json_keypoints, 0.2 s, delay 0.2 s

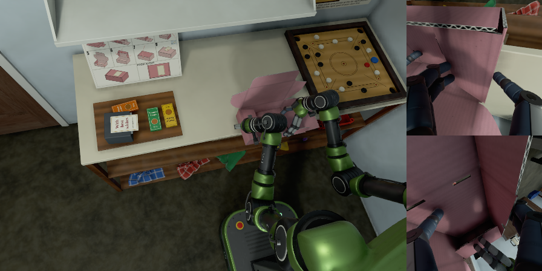R 537 -76 804, -27 50 -82, -90 16 40, 106, tips 0 -64 145, 12 57 147, -12 61 146. L 569 95 824, 40 -25 -88, 10 97 -23, 69, tips 0 42 145, 12 -47 147, -12 -42 146. Base. Camera 166 510 1900, 34 -17 -93, -24 -97 9
{"right": {"points": [569.1, -136.1, 902.9, 593.3, -85.9, 779.4, 479.9, -65.4, 829.5], "thumb": [0.0, -63.6, 145.0], "index": [11.5, 57.3, 147.2], "middle": [-11.5, 61.1, 146.2]}, "left": {"points": [521.8, 125.0, 929.8, 573.7, 138.3, 813.6, 565.1, 52.0, 834.1], "thumb": [0.0, 41.6, 145.2], "index": [11.5, -47.4, 146.6], "middle": [-11.5, -41.9, 146.3]}, "base": [0.0, 0.0, 0.000]}

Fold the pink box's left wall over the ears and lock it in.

{"right": {"points": [570.4, -135.5, 887.9, 585.1, -84.3, 764.0, 477.5, -64.1, 821.0], "thumb": [0.0, -62.4, 145.9], "index": [11.5, 57.0, 147.3], "middle": [-11.5, 57.8, 147.0]}, "left": {"points": [521.0, 114.9, 919.2, 568.9, 133.7, 804.4, 565.4, 59.6, 815.3], "thumb": [0.0, 33.5, 145.2], "index": [11.5, -38.7, 146.5], "middle": [-11.5, -35.3, 146.3]}, "base": [0.0, 0.1, 0.000]}
